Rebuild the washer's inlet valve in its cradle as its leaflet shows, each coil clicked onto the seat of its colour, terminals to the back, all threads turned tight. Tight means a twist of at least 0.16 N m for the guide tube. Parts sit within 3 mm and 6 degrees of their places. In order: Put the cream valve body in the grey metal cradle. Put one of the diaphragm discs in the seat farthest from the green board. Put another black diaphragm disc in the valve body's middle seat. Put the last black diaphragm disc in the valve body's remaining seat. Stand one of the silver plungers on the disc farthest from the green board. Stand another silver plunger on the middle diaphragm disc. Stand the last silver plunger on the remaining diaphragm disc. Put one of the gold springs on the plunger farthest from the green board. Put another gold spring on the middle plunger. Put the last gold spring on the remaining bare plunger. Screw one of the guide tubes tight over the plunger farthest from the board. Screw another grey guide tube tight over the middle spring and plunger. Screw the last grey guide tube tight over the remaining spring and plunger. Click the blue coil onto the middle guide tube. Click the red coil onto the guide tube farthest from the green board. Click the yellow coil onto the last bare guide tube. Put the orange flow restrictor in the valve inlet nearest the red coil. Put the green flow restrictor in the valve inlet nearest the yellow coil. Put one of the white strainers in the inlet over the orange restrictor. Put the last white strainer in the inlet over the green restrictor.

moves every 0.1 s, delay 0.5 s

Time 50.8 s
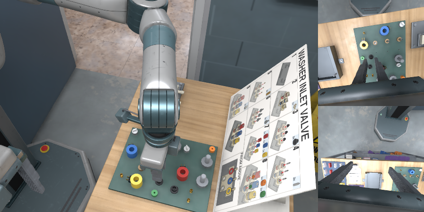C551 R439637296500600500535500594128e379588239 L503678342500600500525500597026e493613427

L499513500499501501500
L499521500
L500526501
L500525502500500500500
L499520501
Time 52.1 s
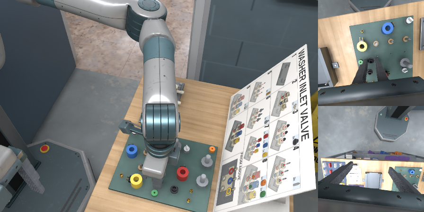C551 R439637296500600500535500594128e379588239 L503690342499600500526500597026e492620427

L499499502
L499497502
L500493502
L500486501
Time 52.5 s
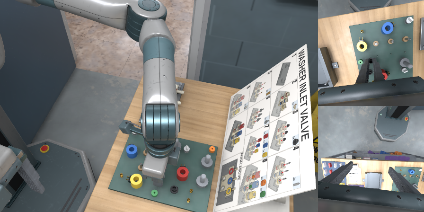C551 R439637296500600500535500594128e379588239 L503690342499600500526500597014e492620427

L500475503
L500462508
L501459522
L503466542
L506479560500500500500
L507490570
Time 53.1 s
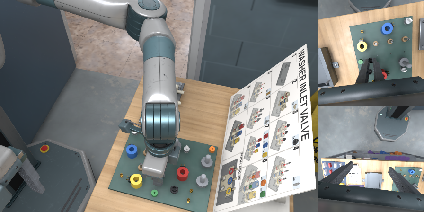C551 R439637296500600500535500594128e379588239 L503688342499600500526500597014e493619427

L507496573
L507499573
L507499573
L507499573
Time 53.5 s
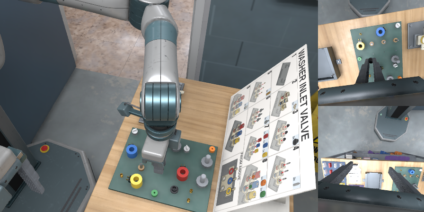C551 R439637296500600500535500594128e379588239 L504676347500600500526500597014e495612433

L506500574
L506501574
L506504570
L506508564
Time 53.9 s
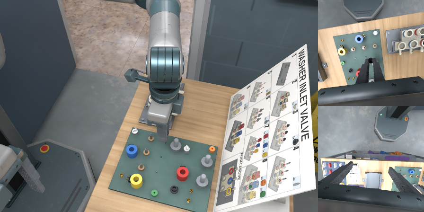C551 R439637296500600500535500594128e379588239 L506674370500600499526501597014e497612455

L504512550
L502516531
L501515515
L500512505
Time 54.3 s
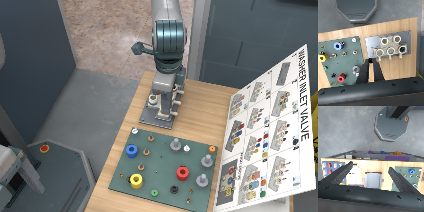C551 R439637296500600500535500594128e378588239 L509674394500600499526501597014e494612479

hold
hold
hold
hold
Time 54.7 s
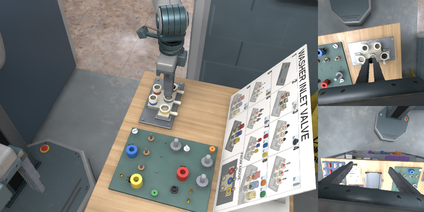C551 R439637296500600500535500594128e378588239 L510678412500600499526501597014e488613495

hold
L499500500
L499500499
hold
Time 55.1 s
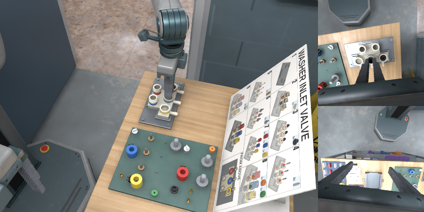C551 R439637296500600500535500594128e379588239 L511681413500600500526500597014e488614496

hold
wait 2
L499501500
L499504500
L499506500e501499498
